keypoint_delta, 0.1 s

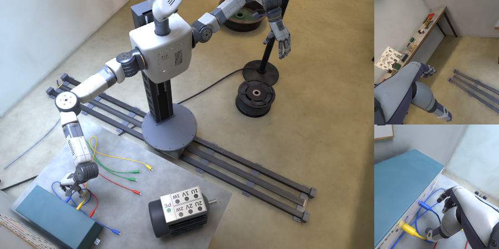R -536 1203 377, -9 96 -28, -94 1 34, 46, tips 15 5 123, 15 89 124, 7 44 73, -10 40 63, -22 39 57. L 416 902 993, 0 100 0, -55 0 83, 96, tips 15 12 123, 21 -106 124, 4 -106 125, -13 -107 122, -28 -104 102. Base. Camera 1289, 0 85 53, 100 1 0

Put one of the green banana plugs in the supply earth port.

R511490514524499511509501489t500500500i500500500m500500501r500500501l500500502 L500500500 B500500500
